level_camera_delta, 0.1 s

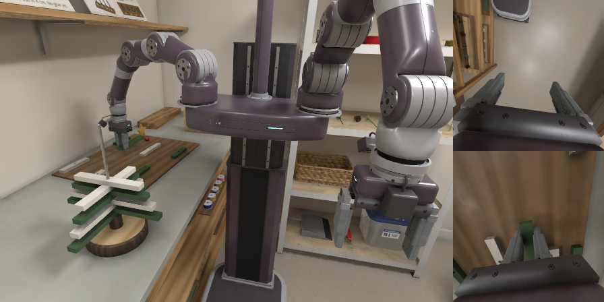R -483 477 1157, -1 100 0, -95 -1 33, 23. L 240 291 325, 0 100 0, 98 0 -22, 94. Base. Camera 531, 1 39 92, 100 -2 0

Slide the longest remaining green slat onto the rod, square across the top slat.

R510461465500500499477 L500500500500500500500 B500500500
